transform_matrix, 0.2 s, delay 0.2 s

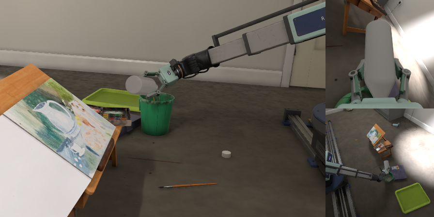R 823 -86 211, 65 66 -37, 67 -29 68, 66. Base. Camera 322 1374 614, 26 -92 -30, -95 -29 7
matrix: -0.349 0.674 0.651 0.823 0.690 -0.285 0.665 -0.086 0.634 0.681 -0.366 0.211; gripper: 0.066
base: 0.000 0.000 0.000

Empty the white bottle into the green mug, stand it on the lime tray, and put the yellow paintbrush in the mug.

matrix: -0.366 0.657 0.659 0.821 0.616 -0.360 0.701 -0.092 0.697 0.663 -0.273 0.219; gripper: 0.056
